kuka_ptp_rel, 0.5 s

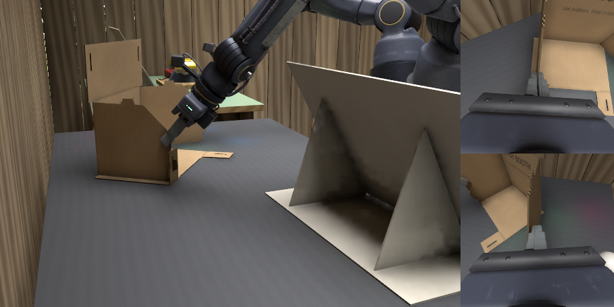R joints 34 65 38 91 23 -3 83, 647 -121 110, 64 52 -57, 63 -77 0, 0. L joints 13 54 4 88 35 -3 111, 664 227 99, 64 -16 -75, -25 -97 0, 2. Torso joints 569. Base. Camera 522 1200 351, 1 -96 -28, -100 -1 0

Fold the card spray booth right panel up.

R: PTP_REL {A1 -3.30, A2 2.63, A3 2.41, A4 4.55, A5 0.54, A6 -9.26, A7 0.39}
L: PTP_REL {A1 -0.16, A2 -0.07, A3 -0.17, A4 -0.04, A5 -0.05, A6 0.13, A7 0.18}
L: GRIP(0.0)
